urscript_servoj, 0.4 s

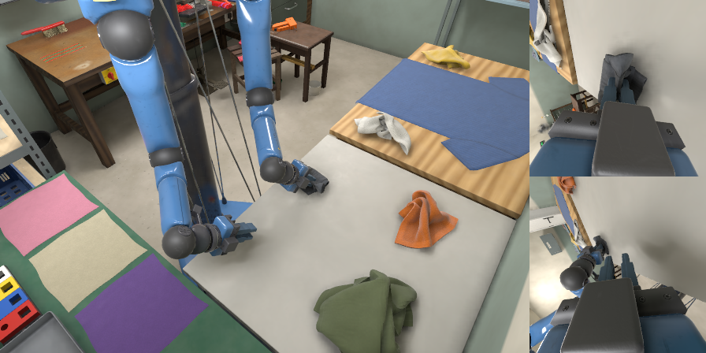R joints 35 -5 105 57 -112 -4, 391 -224 261, 22 80 -56, -14 -54 -83, 17. L joints -45 5 86 -41 -113 22, 389 98 187, 17 70 -70, -17 -68 -72, 11. Torso joints 720. Base. Camera 780 -615 1047, -44 53 -72, 79 61 -3
servoj([0.6192, -0.0916, 1.8287, 1.0006, -1.9595, -0.0641]) # right
rq_move(209) # right
servoj([-0.7894, 0.0815, 1.5029, -0.7239, -1.9661, 0.3887]) # left
rq_move(226) # left
set_torso([0.720])
set_base([0.000, 0.000, 0.0000])

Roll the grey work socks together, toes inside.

servoj([-0.7549, 0.0567, 1.5809, -0.7525, -1.9837, 0.3221]) # left
rq_move(88) # left
set_base([0.000, 0.000, -0.0001])
